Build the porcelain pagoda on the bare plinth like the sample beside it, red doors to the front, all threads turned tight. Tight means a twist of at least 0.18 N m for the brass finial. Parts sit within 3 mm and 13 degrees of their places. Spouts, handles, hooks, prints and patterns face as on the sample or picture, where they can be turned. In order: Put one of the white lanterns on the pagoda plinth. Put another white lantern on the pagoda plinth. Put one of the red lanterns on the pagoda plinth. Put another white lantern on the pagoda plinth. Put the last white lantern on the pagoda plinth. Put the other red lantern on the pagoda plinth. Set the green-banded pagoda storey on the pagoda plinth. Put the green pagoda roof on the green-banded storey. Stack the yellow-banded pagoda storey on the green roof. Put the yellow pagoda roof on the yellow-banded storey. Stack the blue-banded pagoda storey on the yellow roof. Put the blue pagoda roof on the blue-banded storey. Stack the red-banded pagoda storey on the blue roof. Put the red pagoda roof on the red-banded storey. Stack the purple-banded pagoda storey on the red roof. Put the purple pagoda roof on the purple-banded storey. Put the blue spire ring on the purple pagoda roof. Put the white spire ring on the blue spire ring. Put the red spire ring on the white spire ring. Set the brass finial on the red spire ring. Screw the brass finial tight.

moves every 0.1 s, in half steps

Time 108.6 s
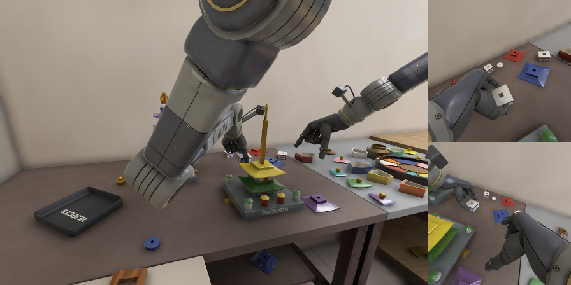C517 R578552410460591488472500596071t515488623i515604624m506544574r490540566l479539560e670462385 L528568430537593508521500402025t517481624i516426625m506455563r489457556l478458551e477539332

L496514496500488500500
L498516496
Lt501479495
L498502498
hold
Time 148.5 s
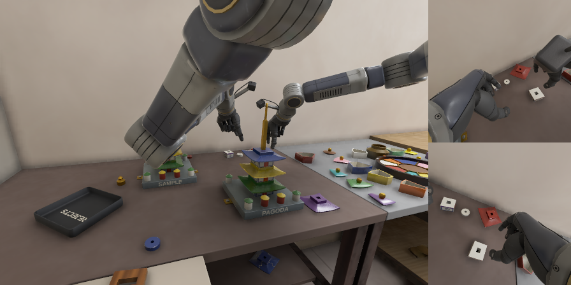C517 R561561460491600500503500600034t515513624i515580625m506543574r490540565l478539558e637491408 L527552445539592507517500401033t515487624i515420625m506457574r490460566l478461559e473527347

R550464562502530518500r500500502l500500502e529498489 L588554520500504498500e545508531
R550466560502530518500e523498490 L588552520502504498500e547506529
R544468553502526516500l500500501 L581546517502504498500e545502529
R537472544505522513500 L569540514500504498500e539500526
R525480531505516509500 L549528509e530498519
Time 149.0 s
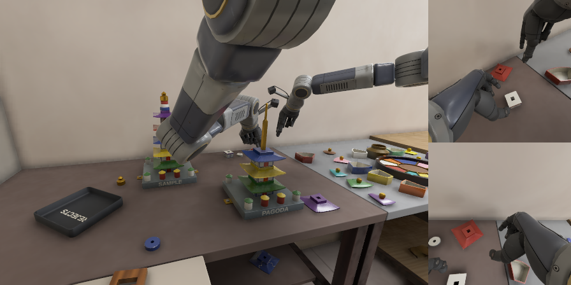C517 R573553476477597507527500596034t515513624i515580625m506543574r490540566l478539560e644490405 L549565450541591505513499401033t515487624i515420625m506457574r490460566l478461559e485528356

R514488518501510506500 L530516505502502498500
R507494507502506502500 L512506501
hold
R498498496
hold
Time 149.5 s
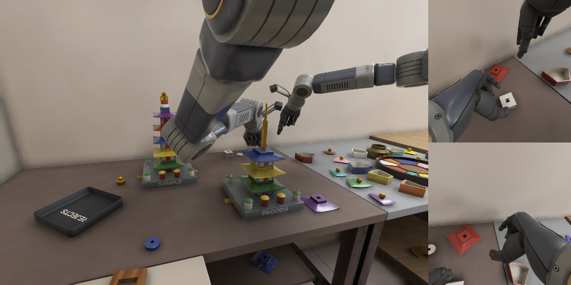C517 R574552478475597508530500595034t515513624i515580625m506543574r490540566l478539560e645490405 L551567451542591505512500401033t515487624i515420625m506457574r490460566l478461559e488528357

hold
hold
L498498498
L496498498
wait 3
Rt500499500i500502500
Rt500494501i499508501
Rt500485501i500516501
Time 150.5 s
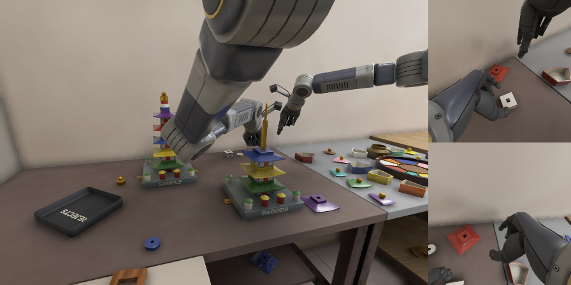C517 R574552478475597508530500595034t515513624i515581625m506543574r490540566l478539560e645490405 L551567451542591505512500401033t515487624i515420625m506457574r490460566l478461559e487528357

Rt500480500i500518500
Rt500481498i500517498
hold
Ri500505498
hold
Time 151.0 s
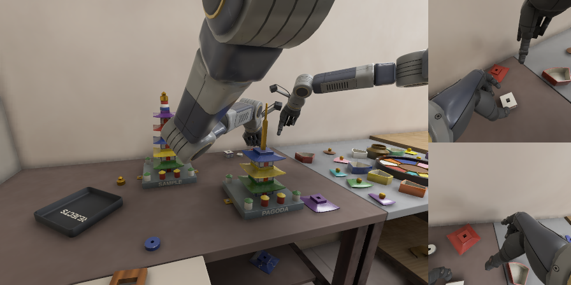C517 R574552478475597508530500595070t515489623i515603624m506543574r490540566l478539560e645490405 L551567451542591505512500401033t515487624i515420625m506457574r490460566l478461559e487528357

hold
L502508496
L509522495
L512536497
L514542498t500495500i500504500
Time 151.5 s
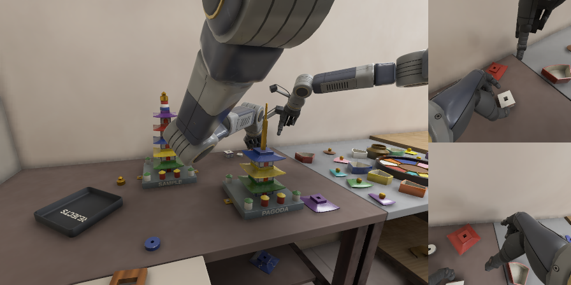C517 R574552478475597508530500595069t515488623i515601625m506543574r490540566l478539560e645490405 L553571450542591505512500401033t515487624i515420625m506457574r490460566l478461559e489530356

L510538499t500494500i500505500
L508528499
L504514496t500496500i500505500
Lt500496500i500505500
hold
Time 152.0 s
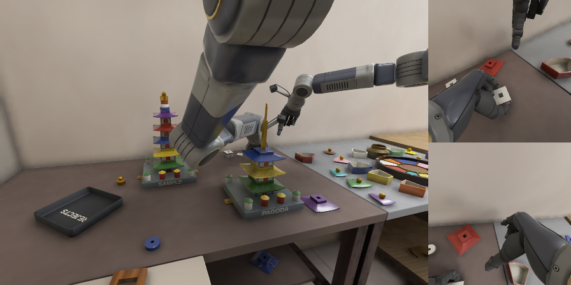C517 R574552478475597508530500595069t515488623i515601625m506543574r490540566l478539560e645490405 L555578450542591505512500401023t515480624i515427625m506457574r490460566l478461559e492531356

Lt499500500i500499500
Lt500493499i500507499m500500499r500500499
Lt501485497i502515497m500500497r500500497l501499498
Lt502479495i503522494
Lm500500497r500500497l501499497
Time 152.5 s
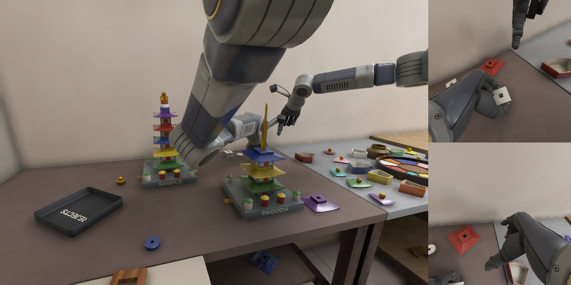C517 R574552478475597508530500595069t515488623i515601625m506543574r490540566l478539560e645490405 L555578450542591505512500401020t515478624i516429625m506457571r490460564l479460557e492531356

L498496498t502478494i502522494m500500497r500500497
L498486498m500500497l500500498
L498470498i502521494m500500497r500500497l500500498
L499448494500504500500m500500497l500500498e485484510
L496432485500508500500m500500497r500499497l500499498e475480509
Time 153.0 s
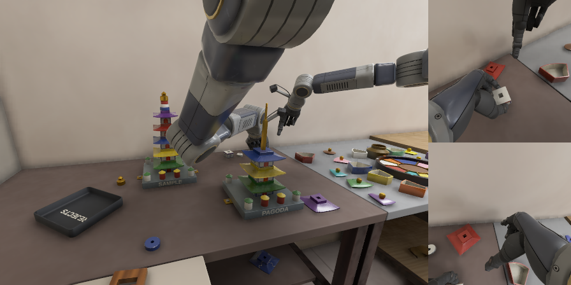C517 R574552478475597508530500595069t515488623i515601625m506543574r490540566l478539560e645490405 L554572450542591505511500401020t515478624i515429625m506457567r490460560l479460554e490530357

L489430471500518500500
L484434458500528500500m500500497r500499497l500499498
L483436450500534500500
L482436446498536500500
L482436444498538500500m500499499r500499499l500499499
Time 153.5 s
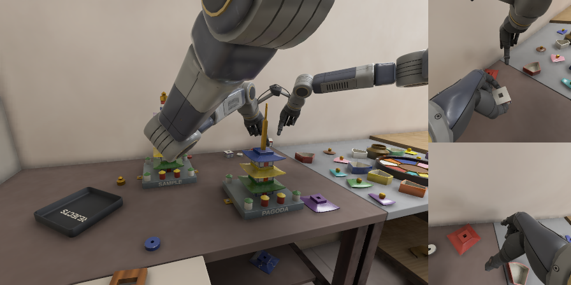C517 R574552478475597508530500595069t515488623i515601625m506543574r490540566l478539560e645490405 L550552437541591493482500402020t515478624i515429625m506456563r490459557l478459552e480526354

L482436444500538500500
L482436444500538500500e466476496
L482436444498538500500m500499500r500499499e470472501
L484436444498538500500e475474503
L484434444498538500500e479474506
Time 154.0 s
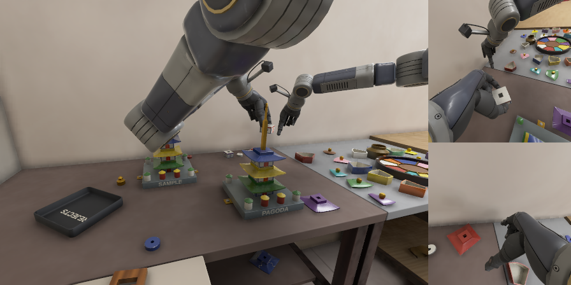C517 R574552478475597508530500595069t515488623i515601625m506543574r490540566l478539560e644490405 L546535421536591479449500414021t515478624i515429625m506455563r490457556l478458551e471520353

L484434444498538500500e481472508
L484436444500538500500e481470508
L484436444500538500500
L484434444498536500500
L484436444498536500500
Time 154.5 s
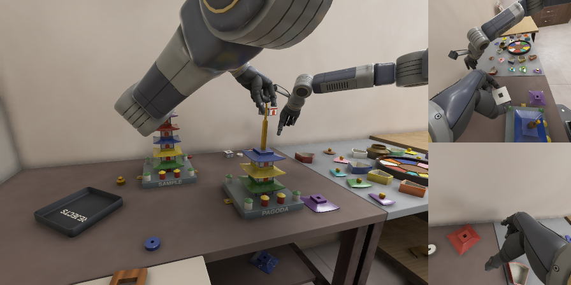C517 R574552478475597508530500595069t515488623i515601625m506543574r490540566l478539560e644490405 L541517406526591468422500437021t515478624i515429625m506455563r490457556l478458551e466513355

L484438442498538498500
L484440440498538498500
L482446440498536500500
L484464442500532500500e491478505
L488482448500526500500e485482494
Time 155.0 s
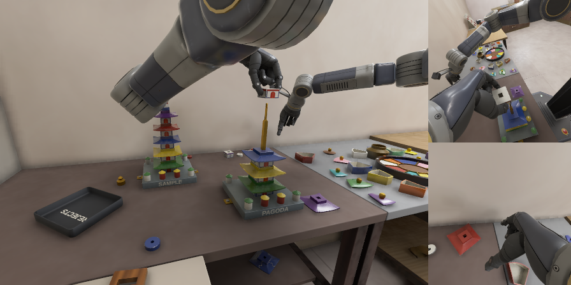C517 R574552478475597508530500595069t515488623i515601625m506543574r490540566l478539560e644490405 L536505390514591461406500466021t515478624i515429625m506455563r490457556l478458551e464506357

L490498467498516500500e483488490
L496510481498508500500e487494491
L499510492
hold
hold
hold
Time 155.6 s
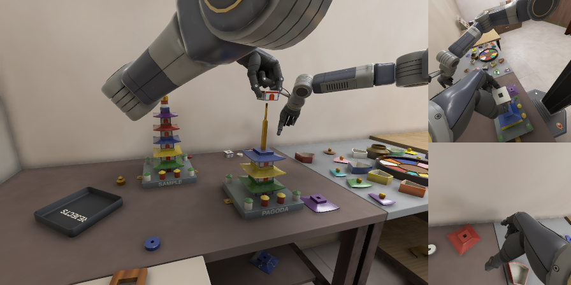C517 R574552478476597508530500595069t515488623i515601625m506543574r490540566l478539560e644490405 L535506386512591459404500471021t515478624i515429625m506455563r490457556l478458551e461504355

hold
R496502500500502502500t500503501i500497500 L500506498
R490508501500506502500t500511501i500489500 L498516498
R477516504502512504500 L498526498
R467524504503518506500t500512500 L500534498
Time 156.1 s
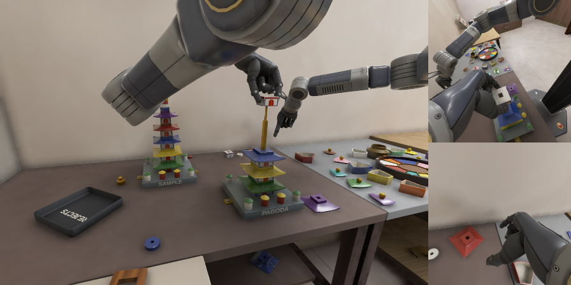C517 R571555479474596510537500593053t515498624i515590626m506543574r490540566l478539560e641492406 L535511386512591459404500471021t515478624i515429625m506455563r490457556l478458551e461507354

R461532508505524509500t500509496i500493489 L500540498
R455538509505528511500t500511490i501488482 L498546498
R451540509507530511500t501513483 L498550498
R451538509507528511500i500498493e427524508 L500554496
R459532508507524509500t500504492i500500498 L500566498
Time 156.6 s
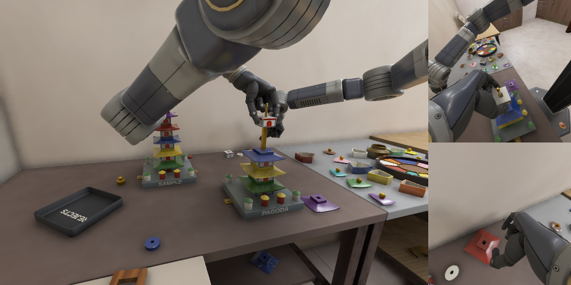C517 R558566482469592523559500581031t516515608i516579609m506543574r490540566l478539560e625500408 L535525386512590459404500471021t515478624i515429625m506455563r490457556l478458551e463515348

R467526506505520507500t499500500i500499499 L500576498e505534472
R475518503504516504500t499503501i501494497m500500498r500500498l501500498 L500566498
R486510500504510502500t500501499i500500499m500500501r500500499l501500500 L500546498
R494504499i500501500m500500501r500500501 L500532498
Rr500500501l500500501 L500522498
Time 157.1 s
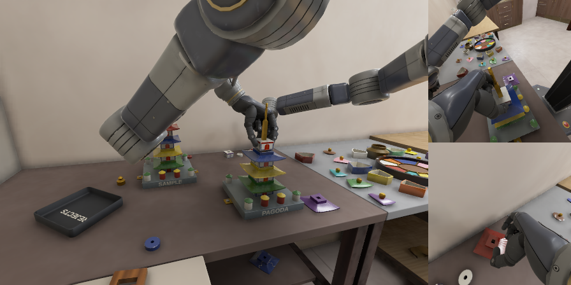C517 R553570483469591529567500574029t516517607i516577607m506543574r490540566l479539559e615503408 L535540386512591459404500471021t515477624i515428625m506455563r490457556l478458551e464523342

L500512498
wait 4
R502498500
hold
hold
hold
L500498498500500500500
hold
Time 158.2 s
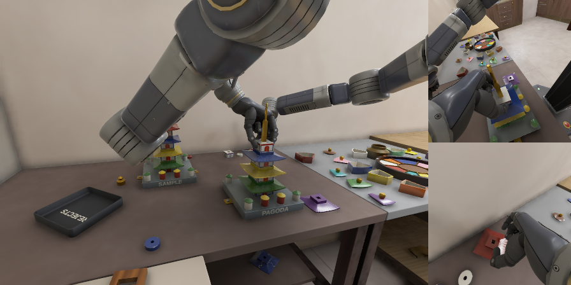C517 R553569484469591529567500574029t516516607i516578607m506543574r490540566l479539560e615503408 L535540386513591460404500471021t515478624i516429625m506455563r490457556l478458551e465524342

hold
hold
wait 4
R498510500 L500500498t502485497i502515497
R496522502 L500502498t500496499i500505499
R494536503 Lt500501500i500499500
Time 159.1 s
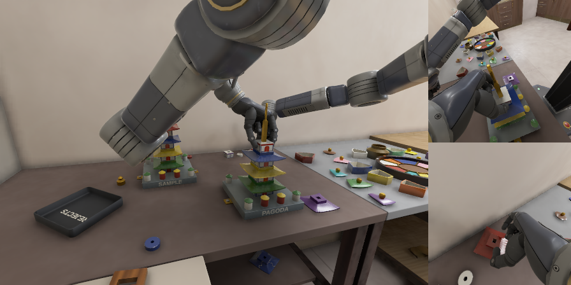C517 R552573484469591529567500574029t516516607i516578607m506543574r490540566l479539560e614504408 L535540386513591459404500471022t516478624i516428625m506455563r490457556l478458551e465524342

R491542507t500504499i500496500 L500500498t500502500i500498500
R493538505t501505499 L500492502t500503500i500497500
R496526504i501495500 L497480510t500505500i500496500m500500501r500500501
R498514500t501504500i501495500 L493468527t500507500i500493500m500501505r500503503l500500503
Ri500495500 L487462545500498500500i500495500m500502507r500502506l500501504
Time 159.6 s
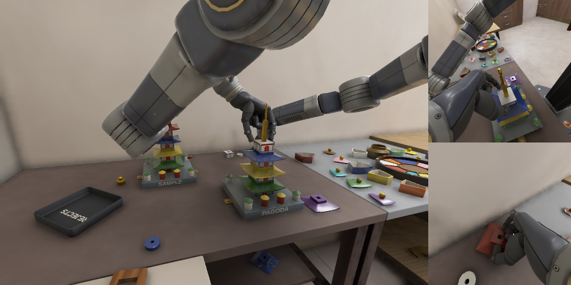C517 R551581486469591529567500574021t517522606i517572607m506543574r490540566l479539560e608508406 L533535391513591459404500471031t516485624i516421625m506456566r490459558l478458552e465521345

Ri500500501 L477466562500490500500m500502508r500501504l501503506
Rt500497500i499500500 L468476573500482500500m500500506r500500503l500502503
Rt500502499i501496498m500500498r500500499l500500499 L464486569502474500500t499500500m500500504r500500502e494472517
Rt500506498i502491496m500500497r500500497l500500497 L463492560502468500500l500500502e489480505
Rt500511497i502488496l501500497 L464496556500466502500m500500502r500500502
